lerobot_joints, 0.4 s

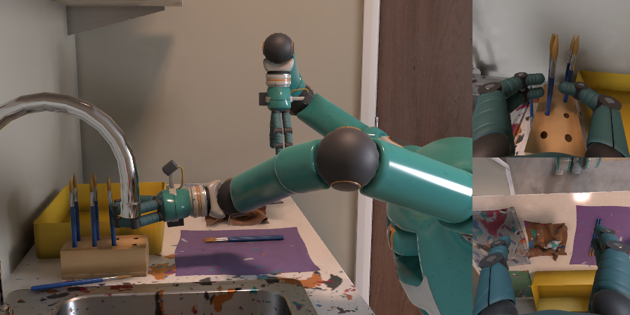R joints 142 80 -63 110 128 -115 -17, 386 -209 176, -1 0 -100, 0 100 0, 126, tips 0 -75 146, 12 74 147, -12 74 147. L joints 141 53 -112 99 -164 69 25, 756 108 120, 100 6 -6, 6 -100 0, 19, tips 0 19 130, 12 -17 131, -12 -17 131. Torso joints 332. Base. Camera 637 1159 412, -11 -98 -18, -99 11 -1
{"right_j1.pos": 142.3, "right_j2.pos": 80.3, "right_j3.pos": -62.5, "right_j4.pos": 109.9, "right_j5.pos": 128.0, "right_j6.pos": -114.7, "right_j7.pos": -17.1, "right_grip.pos": 100, "right_thumb_x.pos": 0.0, "right_thumb_y.pos": -74.9, "right_thumb_z.pos": 145.6, "right_index_x.pos": 11.5, "right_index_y.pos": 73.6, "right_index_z.pos": 146.7, "right_middle_x.pos": -11.5, "right_middle_y.pos": 73.6, "right_middle_z.pos": 146.7, "left_j1.pos": 140.8, "left_j2.pos": 53.0, "left_j3.pos": -111.8, "left_j4.pos": 98.8, "left_j5.pos": -164.0, "left_j6.pos": 69.1, "left_j7.pos": 25.2, "left_grip.pos": 15, "left_thumb_x.pos": 0.0, "left_thumb_y.pos": 18.9, "left_thumb_z.pos": 129.9, "left_index_x.pos": 11.5, "left_index_y.pos": -17.1, "left_index_z.pos": 130.8, "left_middle_x.pos": -11.5, "left_middle_y.pos": -17.4, "left_middle_z.pos": 131.0, "t1.pos": 331.8, "forward.pos": 0.0, "left.pos": 0.0, "turn_left.pos": 0.0}

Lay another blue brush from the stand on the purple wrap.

{"right_j1.pos": 142.3, "right_j2.pos": 80.3, "right_j3.pos": -62.5, "right_j4.pos": 109.9, "right_j5.pos": 128.1, "right_j6.pos": -114.7, "right_j7.pos": -17.1, "right_grip.pos": 100, "right_thumb_x.pos": 0.0, "right_thumb_y.pos": -74.9, "right_thumb_z.pos": 145.6, "right_index_x.pos": 11.5, "right_index_y.pos": 73.6, "right_index_z.pos": 146.8, "right_middle_x.pos": -11.5, "right_middle_y.pos": 73.6, "right_middle_z.pos": 146.8, "left_j1.pos": 140.3, "left_j2.pos": 52.7, "left_j3.pos": -111.6, "left_j4.pos": 97.4, "left_j5.pos": -164.1, "left_j6.pos": 68.2, "left_j7.pos": 25.0, "left_grip.pos": 15, "left_thumb_x.pos": 0.0, "left_thumb_y.pos": 17.9, "left_thumb_z.pos": 130.0, "left_index_x.pos": 11.5, "left_index_y.pos": -17.0, "left_index_z.pos": 130.9, "left_middle_x.pos": -11.5, "left_middle_y.pos": -17.5, "left_middle_z.pos": 131.0, "t1.pos": 331.8, "forward.pos": -0.1, "left.pos": 0.2, "turn_left.pos": 0.0}
